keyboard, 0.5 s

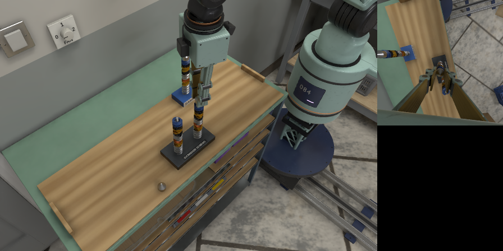R 35 622 577, 0 100 0, 36 0 -93, 26. Camera 858, 0 80 60, 100 0 0

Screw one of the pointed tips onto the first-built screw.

> f8 x8
